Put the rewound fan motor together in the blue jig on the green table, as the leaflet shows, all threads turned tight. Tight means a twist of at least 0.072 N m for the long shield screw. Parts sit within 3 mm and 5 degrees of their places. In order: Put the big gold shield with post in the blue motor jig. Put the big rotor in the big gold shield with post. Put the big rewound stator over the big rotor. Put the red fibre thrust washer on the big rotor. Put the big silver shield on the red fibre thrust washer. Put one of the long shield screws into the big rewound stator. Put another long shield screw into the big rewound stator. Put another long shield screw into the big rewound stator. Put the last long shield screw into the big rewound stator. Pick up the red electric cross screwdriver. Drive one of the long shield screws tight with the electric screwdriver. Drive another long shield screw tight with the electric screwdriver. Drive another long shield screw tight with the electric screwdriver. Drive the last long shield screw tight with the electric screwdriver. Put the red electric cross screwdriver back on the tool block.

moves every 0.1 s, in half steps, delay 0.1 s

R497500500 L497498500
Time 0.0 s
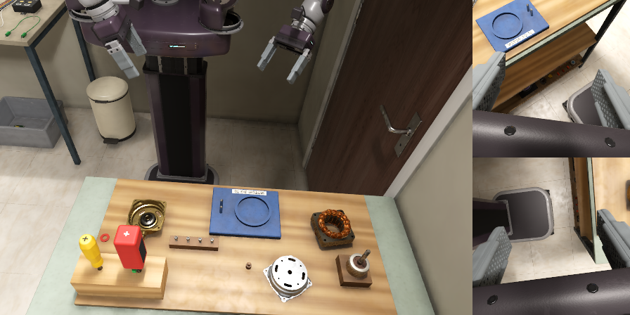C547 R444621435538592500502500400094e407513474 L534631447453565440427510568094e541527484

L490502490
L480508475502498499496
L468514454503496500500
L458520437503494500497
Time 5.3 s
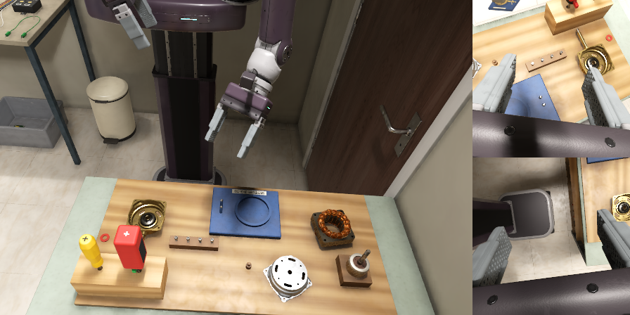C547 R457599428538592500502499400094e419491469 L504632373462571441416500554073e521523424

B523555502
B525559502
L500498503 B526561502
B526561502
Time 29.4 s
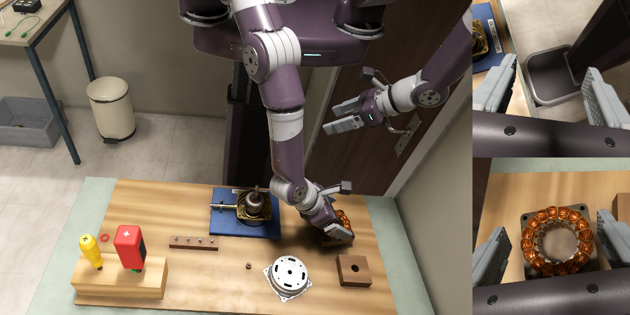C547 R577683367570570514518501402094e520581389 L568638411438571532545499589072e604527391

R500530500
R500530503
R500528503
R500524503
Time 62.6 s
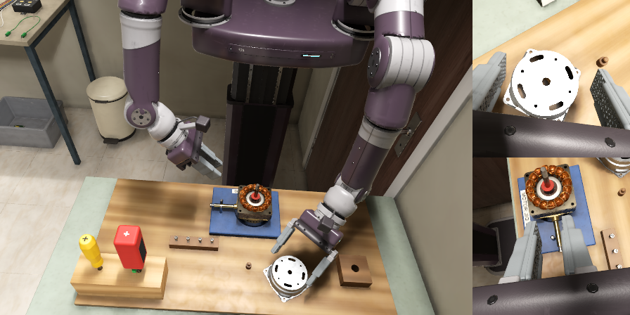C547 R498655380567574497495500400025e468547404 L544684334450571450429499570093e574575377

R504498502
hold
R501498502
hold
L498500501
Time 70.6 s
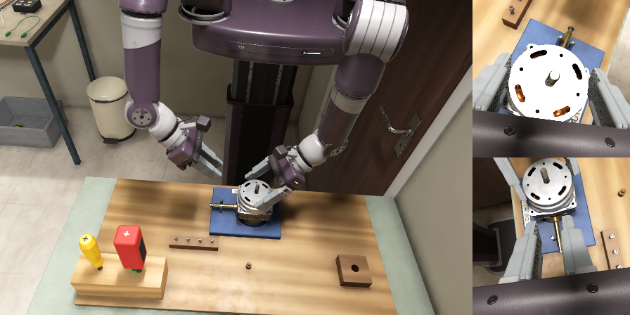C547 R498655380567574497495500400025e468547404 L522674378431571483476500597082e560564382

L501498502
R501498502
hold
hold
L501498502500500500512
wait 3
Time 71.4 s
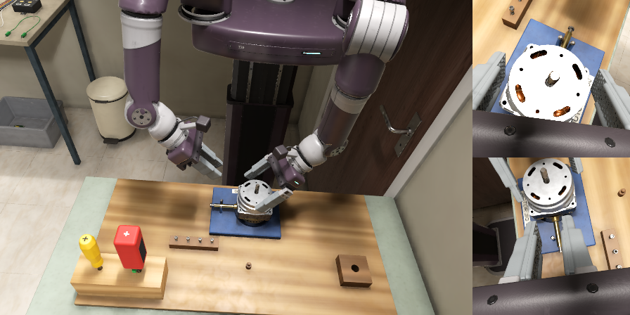C547 R498655380567574497495500400025e468547404 L522674378431571483476499597094e560563382

R500504497500500503500 L502492503
R500518486500498514500 L502472503
R497536471501498526497 L513452508500504500500
R495552455500500539500 L534442518500512500500
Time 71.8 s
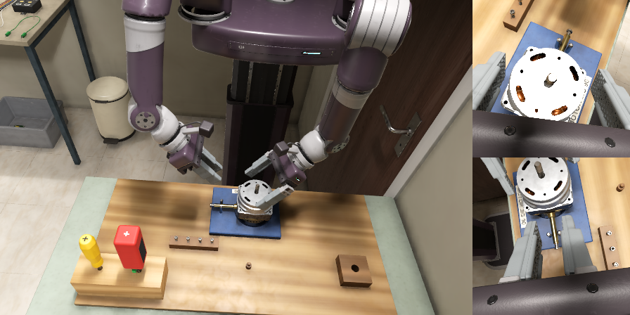C547 R498658377562579498496501400023e469548403 L522670378432571483476500597094e560561383

R493564444502500548500 L558446530500518500500
R492568440501498550500 L579458543500524500500
R492566440500500552500 L589470547501530502500
R490562441500500552500 L590476549501530502500
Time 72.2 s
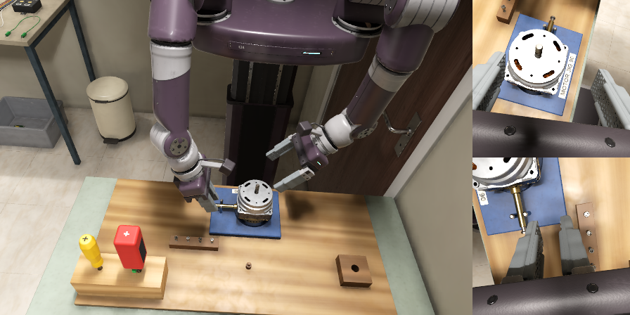C547 R496673365532595501497502400022e479553394 L535659385430571493491500600094e573550382

R490554448498500546500 L581480546502528499500
R494540463497500534500 L560484534502522499500
R496524476496500522500 L538488522502514499500
R495508489498500511500 L516494516
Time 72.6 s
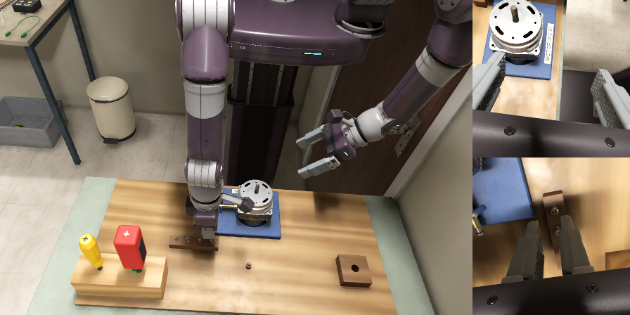C547 R494683355503600501498501400022e490561381 L551655393429570506508500600094e592545383

hold
R497498502498500501500
hold
hold
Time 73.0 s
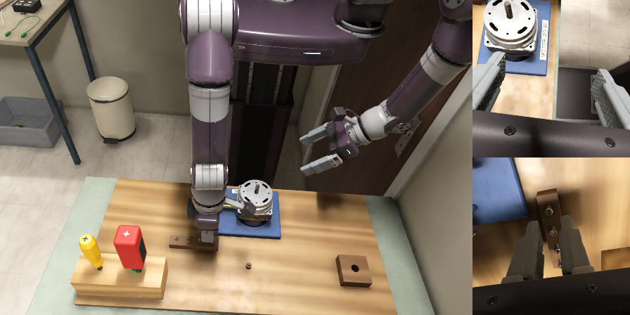C547 R494684354500600500498500400022e492562381 L552655394430571507510499600094e595545383

R500514503
R501528504497498500500
R501532504
R500528503
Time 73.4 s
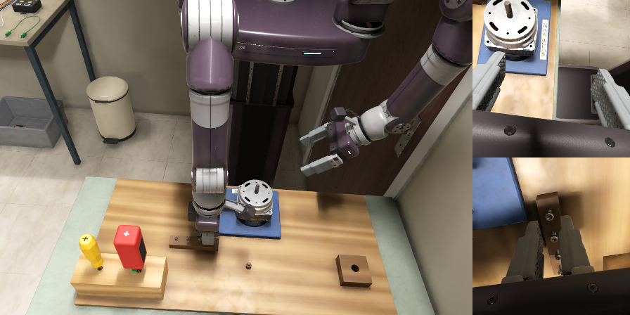C547 R494688354500600499499499400022e492565381 L552655394430571508510499600094e595545383

R500516503
R500504503
hold
R500498503500500500478
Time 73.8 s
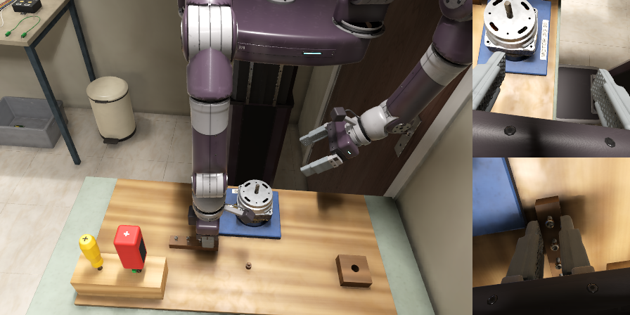C547 R494692354500600499499499400022e492569380 L552655394430571508510499600094e595544383

hold
hold
hold
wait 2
R498476501
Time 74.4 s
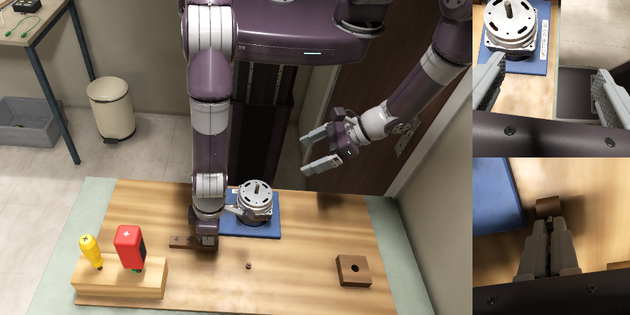C547 R494691354500600499499499400008e492569380 L552655394430571508510499600094e595545383

R500452503
R502434510500506500500
R508424521500512500500
R518428543503524500500
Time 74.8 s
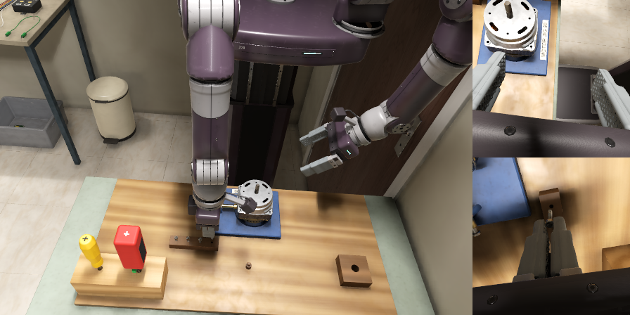C547 R494681355500600498496498400008e492560381 L552655394430571508510499600094e595545383

R529440563503538500500
R536456580502546499500
R540468589502552499500
R543474592502554499500
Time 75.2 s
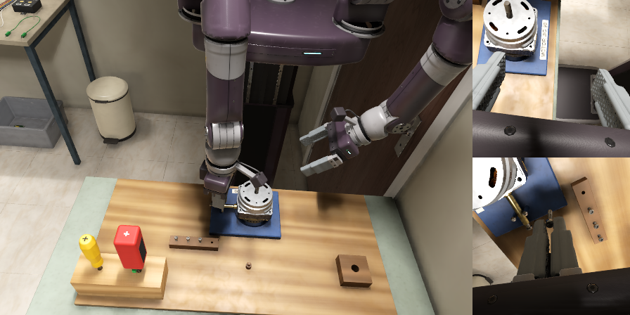C547 R501669370500600499467499406008e497545387 L552655394430571508510499600094e595545383

R542476591502552499500e537472545
R535484581502548499500e532482549 Le499500498
R528498568503540500500
R519514545503526500500
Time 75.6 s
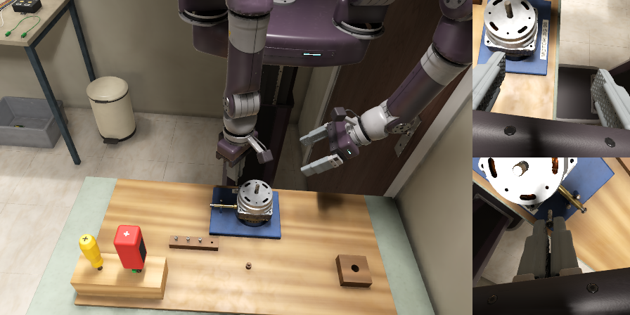C547 R509665387500600499435500424008e505539397 L552655394430571508510499600094e595545383

R509526520500512500500
R502520506500504500500
Re493508515
hold
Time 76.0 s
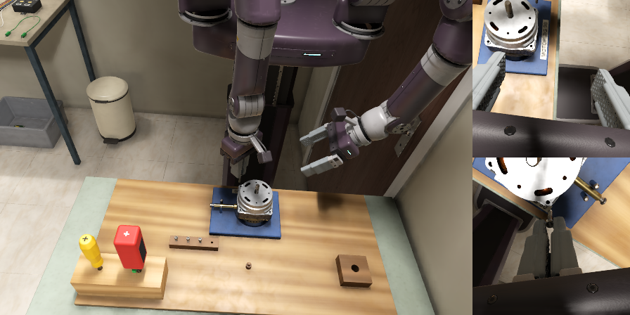C547 R511669391500600500428500430008e509542398 L552655394430571508510499600094e595545383

hold
hold
hold
hold
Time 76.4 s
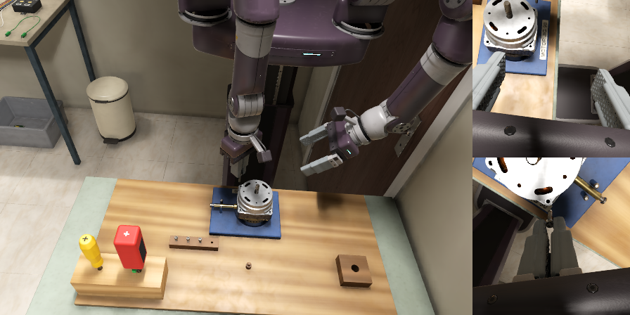C547 R511669392500600500428500430008e508542399 L552655394430571508510499600094e595545383

hold
hold
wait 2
R498502501
R502506499
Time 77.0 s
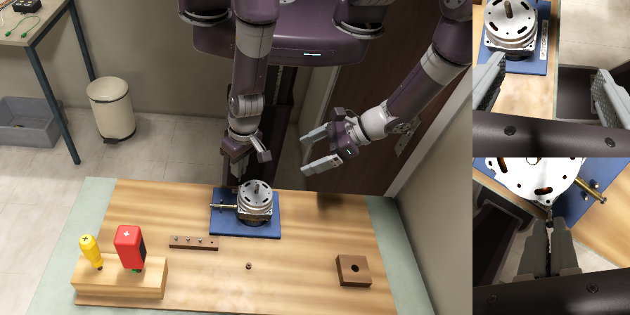C547 R511669392500600500428500430008e508542399 L552655394430571508510499600094e595545383

R504506499
R504506499
R504508499
R504508499
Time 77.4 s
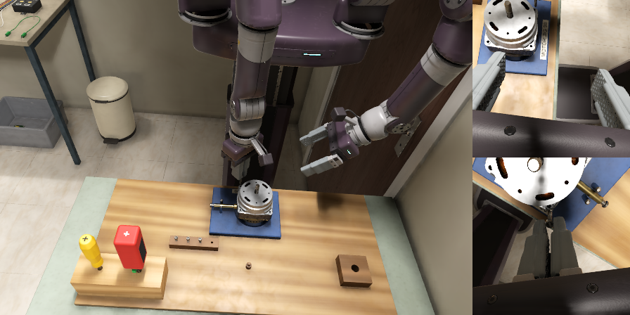C547 R511671391500600500428500430008e509544397 L552655394430571508510499600094e595545383

R502508499
R500506500
R500504503
R500504503
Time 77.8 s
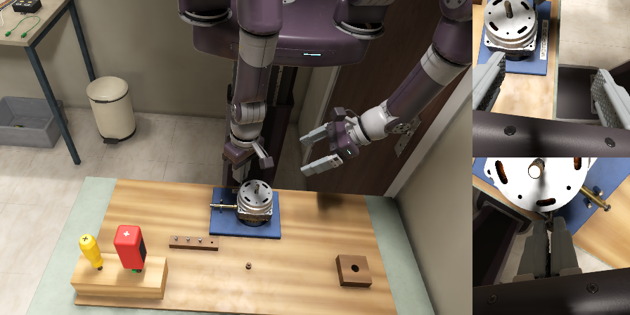C547 R512673391500600500428500430008e510546397 L552655394430571508510499600094e595545383

R498504501
R498504501
R500506503
R500506503
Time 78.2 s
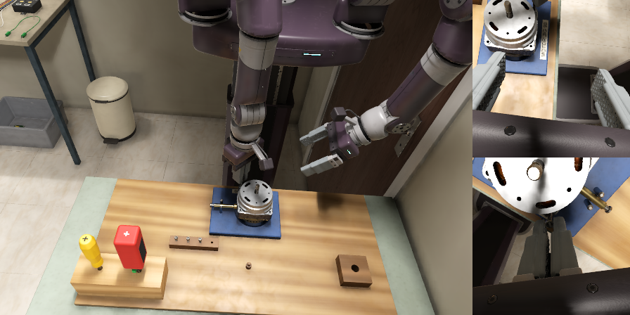C547 R512674391500600500428500430008e510547397 L552655394430571508510499600094e595545383

R500506503
R498508501
R498510501
R500510503
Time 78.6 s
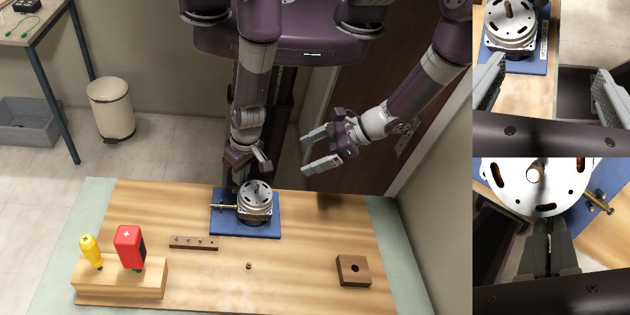C547 R512676391500600500428500430008e510549397 L552655394430571508510499600094e595545383

R500508503
R497508502
R497510502
R500510503
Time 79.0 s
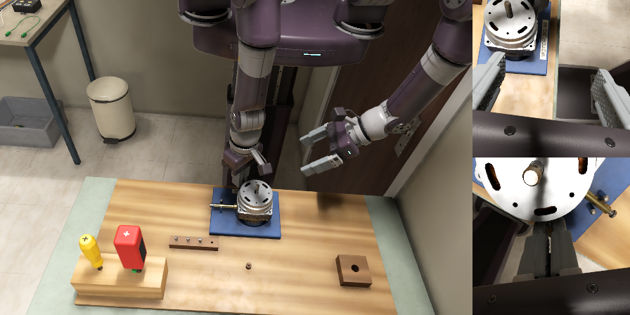C547 R512679391500600500428500430008e510551397 L552655394430571508510499600094e595545383

R500506503
Re491506516
R498498501
hold
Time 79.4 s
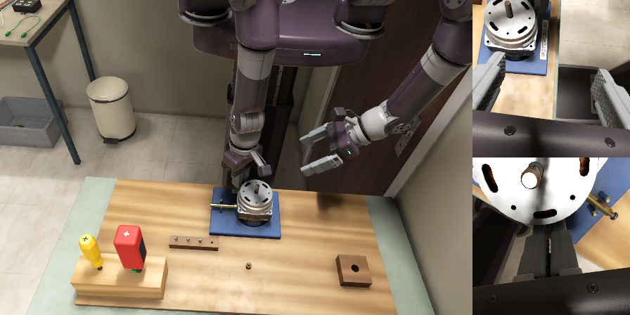C547 R512680391500600500428500430008e510553397 L552655394430571508510499600094e595545383

hold
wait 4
R498498501500500500512
hold
hold
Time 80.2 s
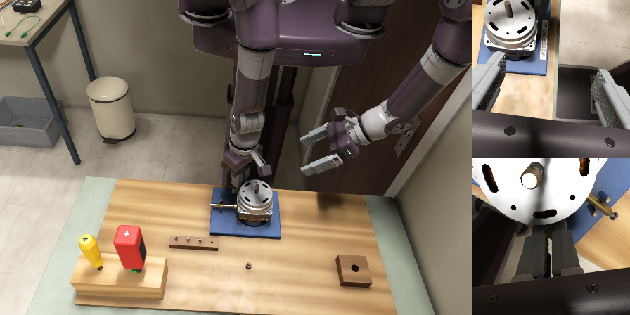C547 R512680391500600500428500430020e510553397 L552655394430571508510499600094e595545383

hold
R498490504
R498470504
R493452493500494500500
R480446475500482500500
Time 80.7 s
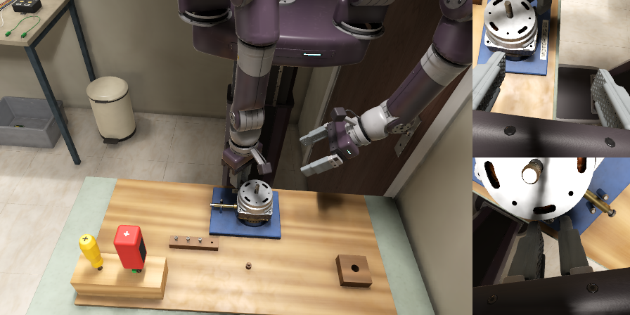C547 R512677391500600500428500430020e509550398 L552655394430571508510499600094e595545383

R463458455500470500500
R450488435500460500500
R442512424500454500500
R440524422498452501500
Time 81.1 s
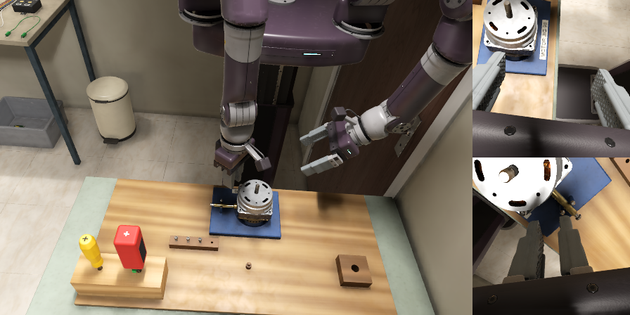C547 R505669381500600500444500417020e502543394 L552655394430571508510499600094e595545383

R440526425498450501500
R440524425498450501500
R446526430497456502500
R457532445497464502500
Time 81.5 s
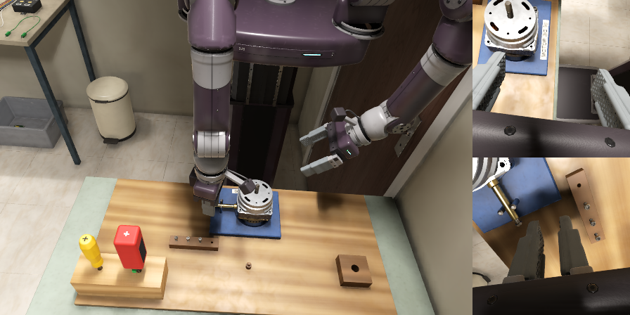C547 R493675364501600500478500402020e491551387 L552655394430571508510499600094e595545383

R470534465498476501500
R485534481498486501500
R493528493
R497514500498498501500
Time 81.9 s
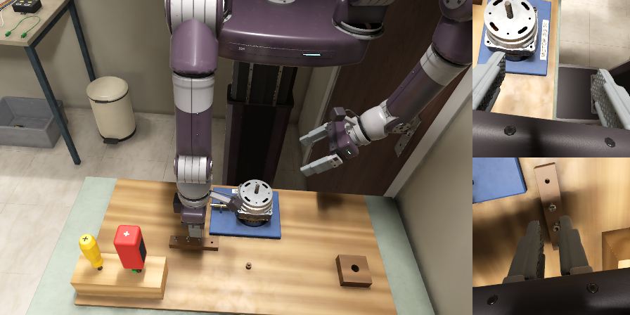C547 R486682355501600500498500400020e486561383 L552655394430571508510499600094e595544383

hold
hold
hold
hold
